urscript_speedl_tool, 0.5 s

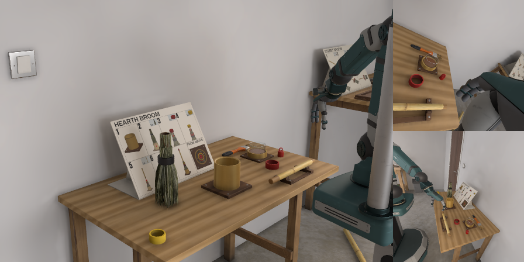R 472 481 1636, -1 100 -1, -12 1 99, 78, tips 15 0 124, 21 93 126, 4 93 125. Base. Camera 719, 0 30 95, 100 0 0

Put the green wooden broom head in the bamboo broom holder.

speedl(in_tool([0.274, -0.054, -0.025, 0.03, 0.03, -0.65]), a=5)
rq_move(48)
set_thumb([0.000, 0.000, 0.000])
set_index([0.000, 0.000, 0.000])
set_middle([0.000, 0.000, 0.000])
set_base([0.000, 0.000, 0.000])
